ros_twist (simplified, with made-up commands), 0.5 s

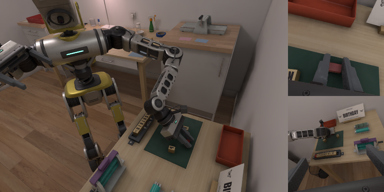R 330 -123 361, 53 71 -46, 74 -66 -15, 110. L 577 316 31, 55 46 -70, 63 -77 0, 23. Base. Camera 885 39 605, -73 25 -64, 39 92 -8

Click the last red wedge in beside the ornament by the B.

right_twist: {linear: {x: 0.000, y: 0.000, z: 0.000}, angular: {x: 0.00, y: 0.00, z: 0.00}}
right_gripper: {position: 0.110}
left_twist: {linear: {x: -0.011, y: -0.016, z: 0.064}, angular: {x: 0.02, y: 0.00, z: -0.11}}
left_gripper: {position: 0.000}
cmd_vel: {linear: {x: 0.000, y: 0.000}, angular: {z: 0.000}}
